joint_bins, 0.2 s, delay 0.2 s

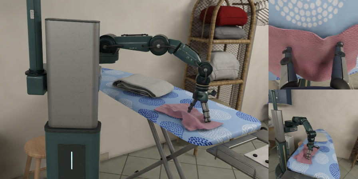R joints 68 35 77 44 1 60 52, 13 -567 917, 1 1 -100, -91 -42 -1, 106, tips 0 -64 122, 10 65 123, -10 66 122. Torso joints 792. Camera -1167 -163 1385, 95 -8 -29, -6 -100 6

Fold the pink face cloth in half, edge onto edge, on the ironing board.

130 126 129 126 128 129 128 255 128 128 128 128 126 127 128 127 128 128
